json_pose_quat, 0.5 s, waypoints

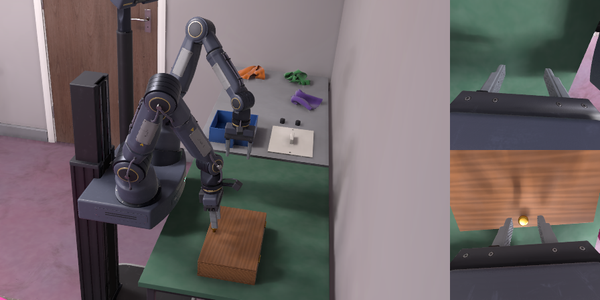R 347 -193 897, 15 1 -99, 1 -100 0, 44. L 364 152 968, 0 -1 -100, -100 -1 0, 70. Base. Camera 559 -1640 1968, -12 87 -48, 98 17 7
{"right": {"position": [0.347, -0.193, 0.897], "rotation": [0.002, -0.997, -0.003, -0.075], "gripper": 0.044}, "left": {"position": [0.364, 0.152, 0.968], "rotation": [0.002, 0.710, -0.704, 0.003], "gripper": 0.070}, "base": [0.000, 0.000, 0.000]}

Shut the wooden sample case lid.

{"right": {"position": [0.348, -0.260, 0.969], "rotation": [-0.001, -0.998, -0.003, -0.069], "gripper": 0.070}, "left": {"rotation": [-0.001, 0.710, -0.704, 0.003]}}
